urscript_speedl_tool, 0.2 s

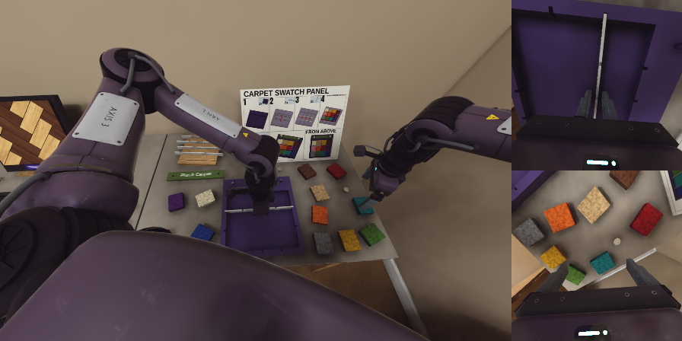R 352 486 265, 0 100 0, 41 0 91, 110. L 11 580 242, 0 100 0, -7 0 100, 19. Base. Head 22 55. Camera 1430, 0 82 58, 100 0 0

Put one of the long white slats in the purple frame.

speedl(in_tool([0.000, 0.000, 0.000, 0.00, 0.00, 0.00]), a=5) # right
rq_move(0) # right
speedl(in_tool([0.000, 0.000, 0.000, 0.00, 0.00, 0.00]), a=5) # left
rq_move(217) # left
set_base([0.000, 0.000, 0.00])
set_head([0.00, 0.00])
